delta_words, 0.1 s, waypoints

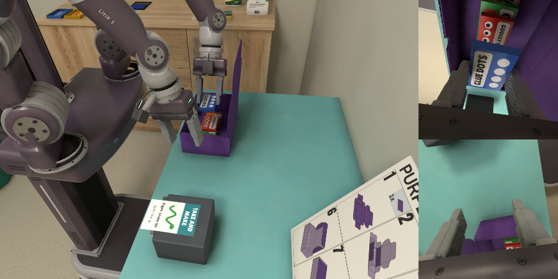R -78 445 515, 20 98 -4, -92 20 34, 64. L -21 478 729, -8 90 -42, 98 1 -18, 49. Base. Camera 599, -3 66 75, 100 4 0

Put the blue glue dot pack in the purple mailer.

R near 1 L right 2 down 53 near 4 tipaway 0 close 3 B500500500
